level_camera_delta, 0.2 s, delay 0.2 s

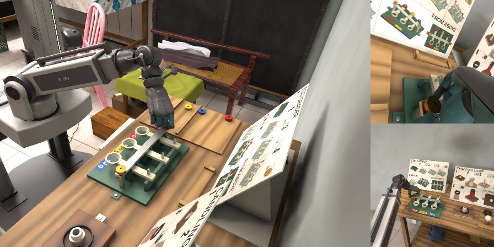R -17 586 731, 0 100 0, 44 0 -90, 9, tips 17 28 104, 17 69 106, 6 36 86, -9 31 78, -18 32 70. Base. Camera 658, 6 61 79, 100 -9 0

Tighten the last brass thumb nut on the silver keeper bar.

R499499501500502500491t502518492i504479489m500498495r500499495l502499495 B500500500
